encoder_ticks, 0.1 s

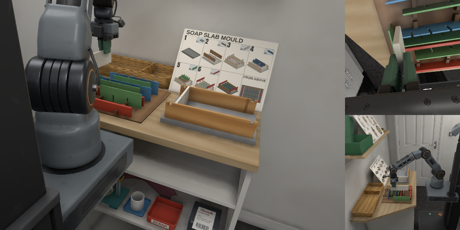R joints -24 29 86 -1 65 23, 522 202 179, 1 -1 -100, 3 -100 1, 7. Torso joints 505. Base. Camera -315 -343 415, 86 24 -46, 32 -94 11
1777,2377,3026,2039,2788,2306,7,505,0,0,2048

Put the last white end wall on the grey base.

1847,2341,3076,2023,2779,2243,0,505,0,0,2048
